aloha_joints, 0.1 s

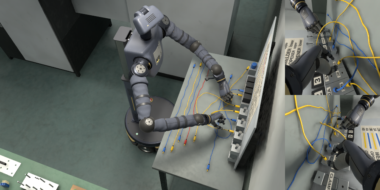R joints 65 63 -85 97 81 -18 -65, 621 -271 95, 72 -11 -69, 16 99 0, 12, tips 15 28 125, 16 66 125, 6 43 73, -10 40 63, -22 40 56. L joints 46 12 -54 86 35 -50 -49, 637 -54 94, 71 2 -70, -4 100 0, 11, tips 16 -28 124, 16 -65 126, 6 -43 71, -10 -40 62, -21 -39 58. Torso joints 744. Base. Camera 582 -1163 1689, -27 50 -82, 94 34 -11
[0.799, 0.214, -0.935, 1.501, 0.605, -0.866, -0.851, 0.12, 0.016, -0.028, 0.124, 0.016, -0.065, 0.126, 0.006, -0.043, 0.071, -0.010, -0.040, 0.062, -0.021, -0.039, 0.058, 1.139, 1.102, -1.483, 1.700, 1.408, -0.314, -1.133, 0.12, 0.015, 0.028, 0.125, 0.016, 0.066, 0.125, 0.006, 0.043, 0.073, -0.010, 0.040, 0.063, -0.022, 0.040, 0.056, 0.744, 0.000, 0.000, 0.000]

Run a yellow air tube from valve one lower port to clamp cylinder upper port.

[0.761, 0.273, -0.902, 1.645, 0.532, -0.953, -0.753, 0.11, 0.016, -0.028, 0.124, 0.015, -0.065, 0.126, 0.007, -0.044, 0.074, -0.010, -0.040, 0.064, -0.021, -0.039, 0.060, 1.030, 1.154, -1.358, 1.829, 0.984, -0.385, -0.683, 0.12, 0.015, 0.028, 0.125, 0.015, 0.066, 0.125, 0.007, 0.044, 0.074, -0.010, 0.040, 0.065, -0.022, 0.039, 0.058, 0.743, 0.000, 0.000, 0.000]
